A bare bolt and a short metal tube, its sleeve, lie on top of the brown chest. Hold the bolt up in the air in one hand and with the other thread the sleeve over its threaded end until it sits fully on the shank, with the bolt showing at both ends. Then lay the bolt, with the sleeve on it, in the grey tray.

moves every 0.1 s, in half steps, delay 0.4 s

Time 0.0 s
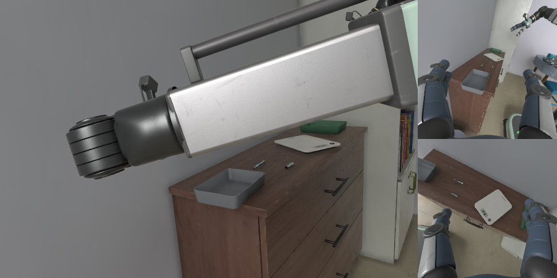C513 R611503524440573532522477595126t500425646i512574647m488574647e649464481 L491523394538507592592487463126t500575645i512426647m488426647e492513335

R500498500 L500498500
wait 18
R500504500 L500504500
R500514500e500516500 L500514500e500516500
R499530498e500532500 L500530500e500532500
R499546498e500548500 L499546498e500548500
R499558498e499558498 L499558498e500558500
R500562500e500560500 L499562498e500562500
R500554500e500554500 L500556500e500556500
R500548500e500550500 L500548500e500550500
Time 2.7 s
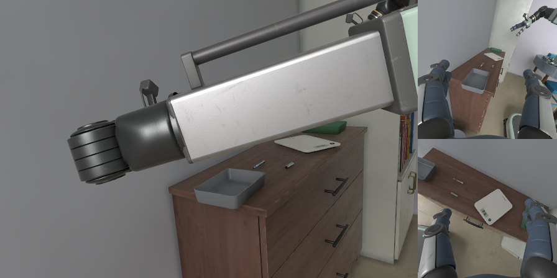C513 R611507524440573532522477595126t500425646i512574647m488574647e649469480 L491527394538507592592487463126t500575645i512426647m488426647e492517335

R500550500e500552500 L500550500e500552500
R500554500e500556500 L500554500e500556500
R498556501e500558500 L498558501e500558500
R500552500e500554500 L500554500e500554500
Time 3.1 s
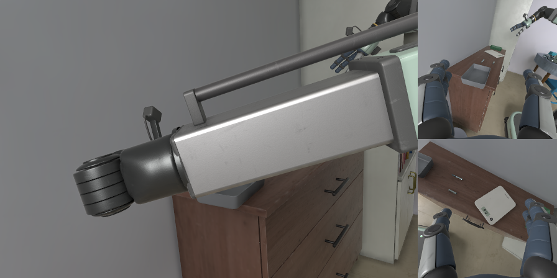C513 R611517524439573532522477595126t500425646i512574647m488574647e649479480 L491537394538507592592487463126t500575645i512426647m488426647e492527335

R500550500e500552500 L500550500e500552500
R500544500e500548500 L500544500e500546500
R500532500e500536500 L500532500e500534500
hold
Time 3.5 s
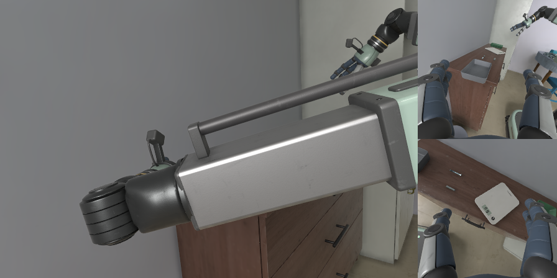C513 R611526524440573532522477595126t500425646i512574647m488574647e649488480 L491546394538507592592487463126t500575645i512426647m488426647e492537335

hold
hold
hold
hold
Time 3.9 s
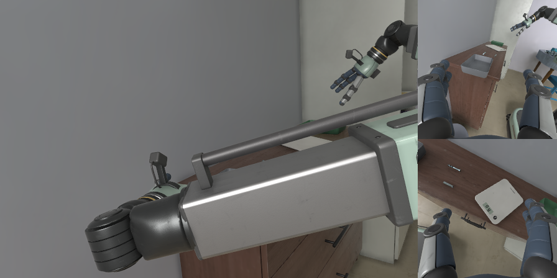C513 R611533524440573532522477595126t500425646i512574647m488574647e649495481 L491553394538507592592487463126t500575645i512426647m488426647e492544335

hold
R487504501503496497500t500507500i500492500m500492500 L511500517494500507500t500492500i500509500m500509500
R474508505507492495500t500512500i500488500m500488500 L525498539486498513500t500488500i500512500m500512500
R455512512509488492500t500511500i500489500m500489500 L545498570478498520500t500489500i500511500m500511500
R444516517511484491500t500509499i500490499m500490499 L558498591473498524500t500491500i500511500m500511500
R434518519511484491500t500507500i500489500m500489500 L568498604472500527500t500493500i500511500m500511500
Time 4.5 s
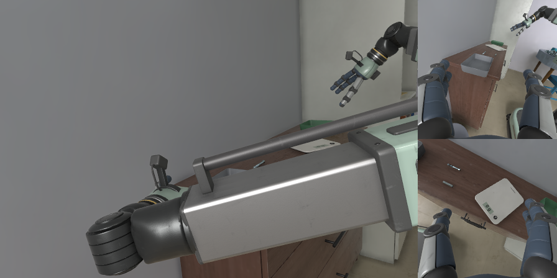C513 R611534524440573532522477595126t500425646i512573647m488573647e649495481 L491554394538507592592487463126t500575646i512426647m488426647e492543336

R432518520511482491500t500506500i500489500m500489500 L570500609472500527500t500494500i500511500m500511500
R431518521511484491500t500506500i500488500m500488500 L572500608472500527500t500494500i500511500m500511500
R431518521513482490500t500507499i500489496m500489496 L573502610470500526500t500494499i500511496m500511496
R431518521513482490500t500507500i500489492m500489492 L572502608470502526500t500493499i500511492m500511492
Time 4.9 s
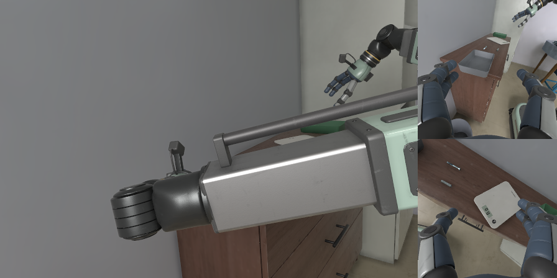C513 R604536526441574531514471595101t500439646i512558647m488558647e642496483 L498554406536523590593493465102t500561646i512442647m488442647e502534348

R432518518513482490500t500508500i500486485m500486485 L571502611470502526500t500492500i500513485m500513485
R432518520511484491500t500509497 L570504609472502525500t500491497i500510487m500510487
R432518518511484491500t500509493i500497493m500497493 L573506610472504525500t500491493i500504493m500504493
R432518520511482491500t500509490i500499497m500499497 L572508608472504525500t500491490i500502497m500502497
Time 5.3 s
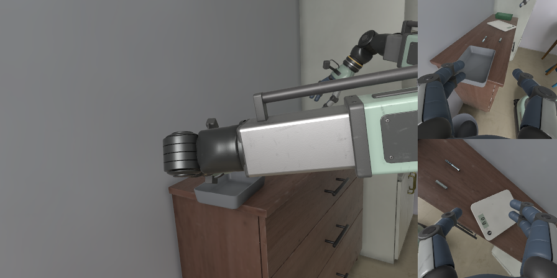C513 R592539530442575530502464593078t500448645i512543645m488543645e632498488 L511555425531543585594502465079t500553646i512457645m488457645e516525366

R432518518511482491500t500511487 L573510610469504524500t500489487
R432518520511482491500t500511494i500496498m500496498 L570510609469506524500t500488495i500504498m500504498
R432518518512482493500t500499501i500499500m500499500 L571512611469506524500t500501501i500501500m500501500
R430518519512482493500t500499498 L570516609469506524500t500501498
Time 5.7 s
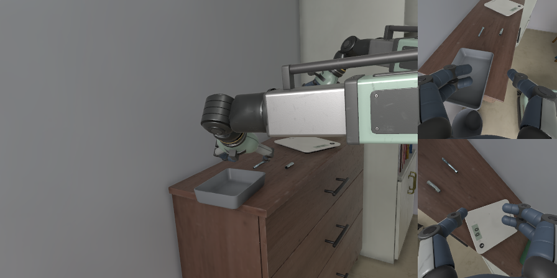C513 R581543533443577530491458590056t500459641i512532632m488532632e621500492 L523556443525562575592509462056t500541641i512468631m488468631e530517386

R432518520511482491500t500501498i500499500m500499500 L572520608468506522500t500499497i500501500m500501500
R432518520511482491500t500508497i500494498m500494498 L572524608468508522500t500492497i500506498m500506498
R432516520511482491500t500501498i500501500m500501500 L569530607469508520500t500499498i500499500m500499500
R432518518513482490500 L569536606469508520500
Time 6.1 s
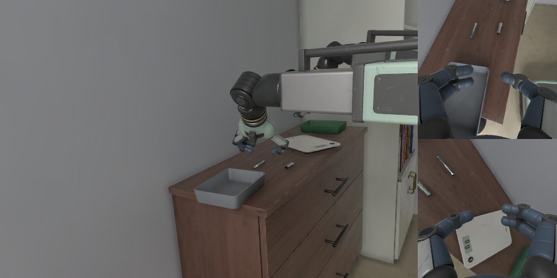C513 R569546537444578529479453586046t500467634i512530630m488530630e611502497 L535559462517577561589514456046t500533634i512470630m488470630e542512409

R432518518511482491500 L565546601467508520500
R438516518511482491500 L556552587467510520500
R445512515511482491500 L544558568467510519500
R459508511510484493500 L530552544472508516500
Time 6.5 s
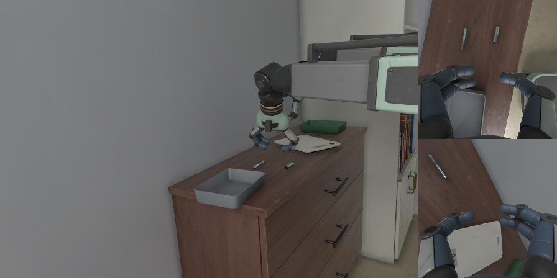C513 R558550540445579528467449579041t500470630i512528630m488528630e600504501 L547564480509589544585516450041t500530630i512472630m488472630e555511435

R470506506508488494500 L516542523477506512500
R484502503 L506526508486504508500
R494500501504496498500
hold
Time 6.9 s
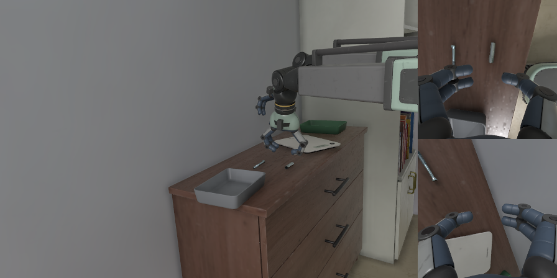C513 R547553543447580528456446572045t500468630i512531630m488531630e591506505 L556573495500597526580515442045t500532630i512469630m488469630e565515457

hold
R499496498500500500500
hold
hold
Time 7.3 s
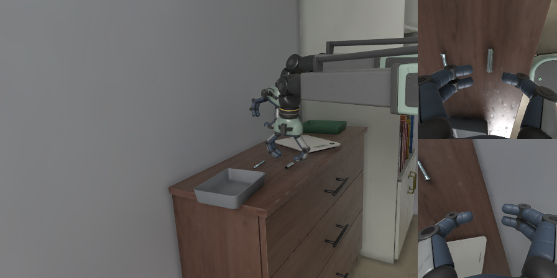C513 R544554544447580528452445568046t500468630i512531630m488531630e589506505 L557578497496598518578514439045t500532630i512469630m488469630e567518462

L499496498
R500498500
L498496496
hold
L499496498
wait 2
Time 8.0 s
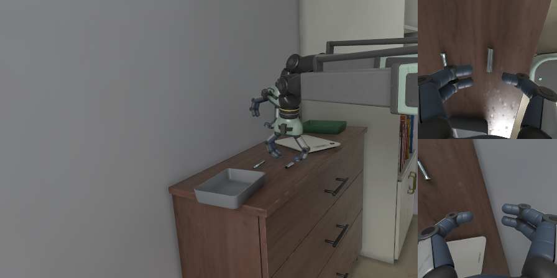C513 R544554544447580528452445568046t500468630i512531630m488531630e589506506 L557578496496598518578514439045t500532630i512469630m488469630e567517462

L500500500t500488500i500512500m500512500
L502502504t500496499i500502500m500502500
L503506507t500496500i500503500m500503500
L504508509499500498500t500498500i500505500m500505500
L503510507t500498500i500505500m500505500
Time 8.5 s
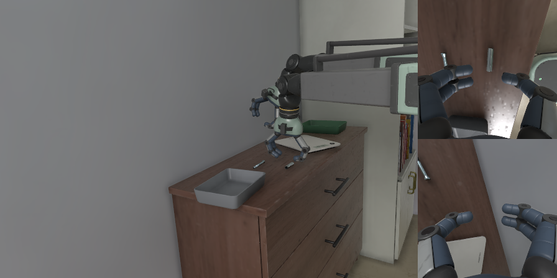C513 R544554544447580528452445568046t500468630i512531630m488531630e589506506 L557578496496598518578514439041t500529630i512471630m488471630e567517462

L502510506t500497500i500505500m500505500
L502510506t500497500i500503500m500503500
L502510506t500497500
L502510504t500501500
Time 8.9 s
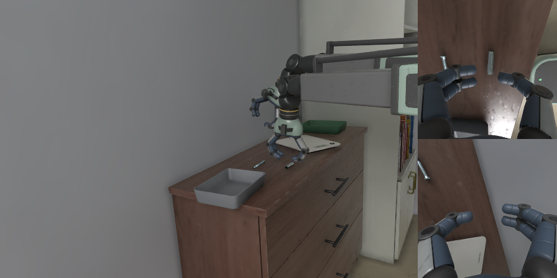C513 R544554544447580528452445568046t500468630i512531630m488531630e589506506 L558579498497598517578513439030t500524630i512478631m488478631e567518463

L501512502t500497498i500504499m500504499
L500512500t500501500i500501500m500501500
L500512500t500497499i500502499m500502499
L500512500t500499501i500499501m500499501
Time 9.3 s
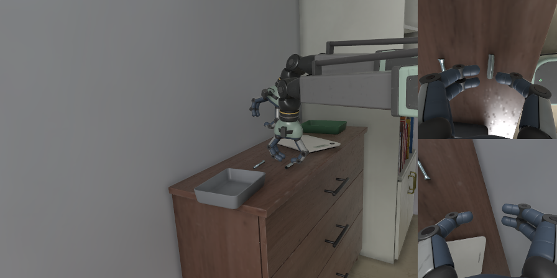C513 R544554544447580528452445568046t500468630i512531630m488531630e589506506 L558581499497598517578513439024t500522630i512481630m488481630e567520464

L499512498
L499512498
L499512498i500499500m500499500
L501512497
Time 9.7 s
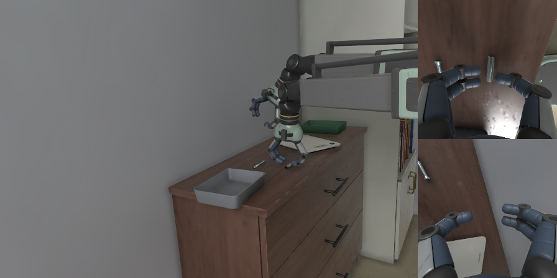C513 R544554544447580528452445568046t500468630i512531630m488531630e589506506 L558584499497598517578513439021t500520629i512482630m488482630e568522465

L501512497
L499498498
hold
Lt500502502
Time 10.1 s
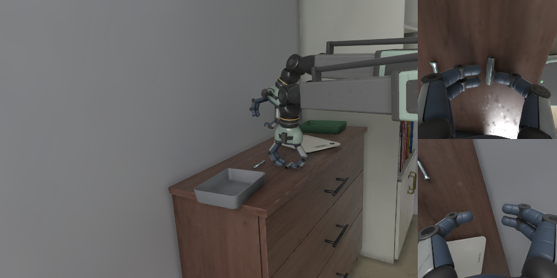C513 R544554544447580528452445568046t500468630i512531630m488531630e589506506 L558586499497598517578513439022t500520629i512481631m488481631e568524465

hold
hold
hold
Lt500495500i500505500m500505500
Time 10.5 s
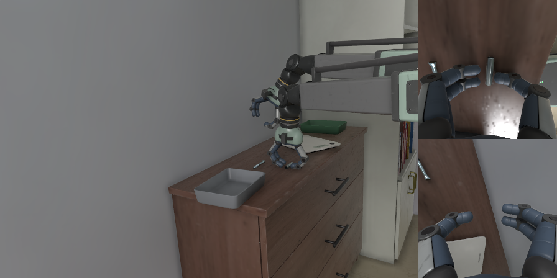C513 R544554544447580528452445568046t500468630i512531630m488531630e589506506 L558586499497598517578513439022t500520630i512481631m488481631e567524465

L501502497
L499502498502502499500i500505500m500505500
L500500500t500497500i500505500m500505500
Lt500498500i500505500m500505500
L500498500500500500500t500497500i500505500m500505500
Lt500502501i500505500m500501500
Lt500500499i500501499m500502499
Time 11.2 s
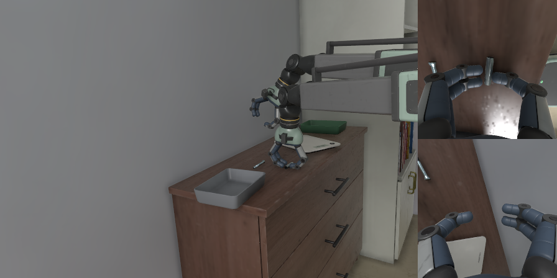C513 R544554544447580528452445568046t500468630i512531630m488531630e589506506 L558586499497598518578513438012t500515629i512486631m488486631e567524464

Lt500496497i500503497m500504497
Rt500508500i500494500m500494500 L501498497t500492495i500505496m500506496
Rt500512500i500488500m500488500 L502488488499498498500t500491495i500506496m500507496
Rt500506500i500495500m500495500 L506478478499496498500t500491495i500507497
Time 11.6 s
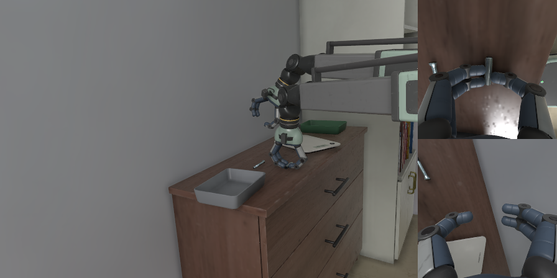C513 R544554544447580528452445568046t500468630i512531630m488531630e589506506 L558586499497598518578513438008t500515630i512490631m488489631e567524464

Rt500502498i500499499m500499499 L507460471495490493500m500507497
Rt500499500i500496500m500496500 L508450468492484491500t500491495
Rt500501500 L507452471487476484500
Rt500502501 L507462471483470481500
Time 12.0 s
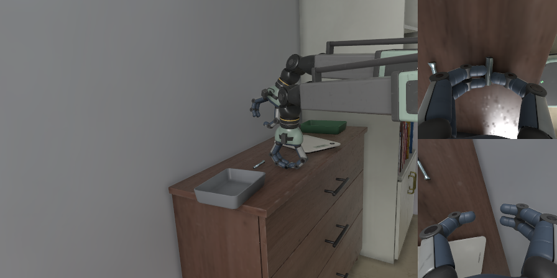C513 R544554544447580528452445568030t500476630i512524631m488524631e589506506 L558586498498598517578513439006t500513629i512491630m488491630e568523463

Rt500500499i500499500m500499500 L506470473484466477500
Rt500504498i500497499m500497499 L506472473484464477500
Rt500503500i500499500m500499500 L507474475485462476500
Rt500502499i500498499m500498499 L507474475486462473500
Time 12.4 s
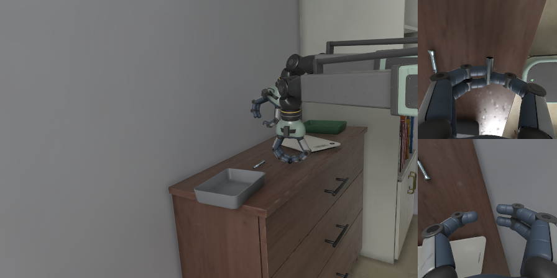C513 R544554544447580528452445568026t500477629i512520630m488520630e589506506 L560578493502599512584505446005t500513629i512491630m488491630e566517462

Rt500499501i500500501m500500501 L506474478488462472500
Rt500500501 L502474480490464472500
L504474483493464473500
L501474487495464472500
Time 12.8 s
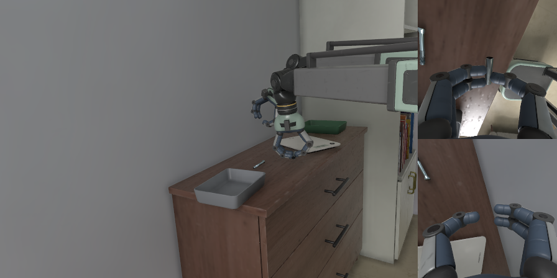C513 R544554544447580528452445568021t500480629i512518630m488518630e589506506 L562574489514599505593488466005t500513629i512491630m488491630e561513462

L500476489496462471500
L499478492498462470500
L497480493498462470500
R500498496499500498500 L498482494500464470500
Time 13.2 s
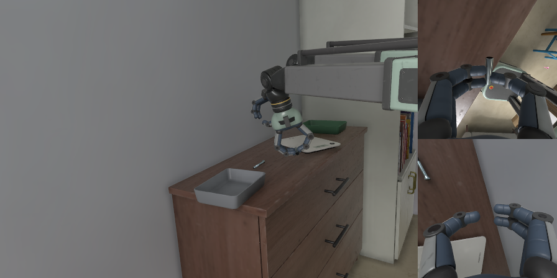C513 R544554544447580528452445568021t500480629i512518631m488518631e589506506 L563570485529596504595471488005t500513629i512491630m488491630e554512459

R501502482498498490500 L495484493503462471500
R502506464494494481500 L496486495505462470500
R498518440490492472500 L494488496505462472500
R491530421488490466500 L493490499507462471500
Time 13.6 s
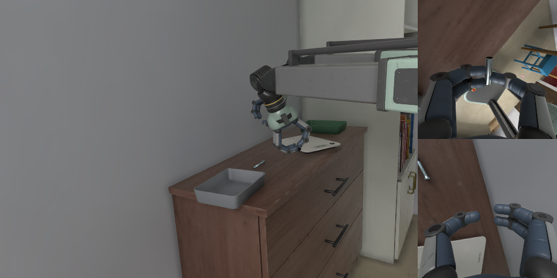C513 R544554544447580528452445568021t500480630i512518631m488518631e589506506 L563566484544589511589455509005t500513629i512491630m488491630e547512454

R484542411486488462500 L489494500510462472500
R479550409486488462500 L489496500512462473500
R479558415485488461500 L488496503512462473500
R479566424485488461500 L487498505513460475500
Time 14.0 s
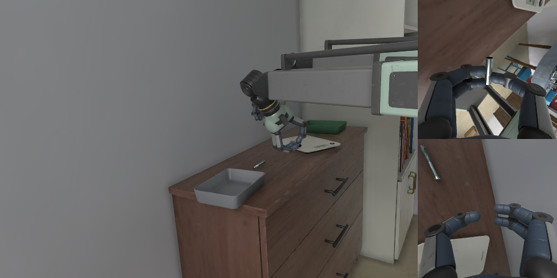C513 R545556538456587523444453568021t500480630i512518631m488518631e584505502 L563564484555580524576441527005t500513629i512491630m488491630e541515447

R482568442484486461500 L486500508515460474500
R486566458483486464500 L484502509517462478500
R490554476484488468500 L485502511516466480500
R495540487487492475500 L485504511513472484500
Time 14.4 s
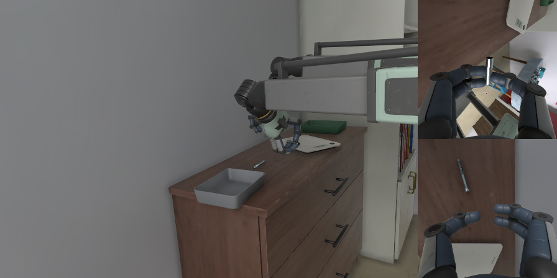C513 R542565523475596513431473567021t500480630i512518631m488518631e571509495 L561563485559569542558427537005t500513629i512491630m488491630e538521437

R496522495491494484500 L490502507509482490500
L494500502
hold
hold
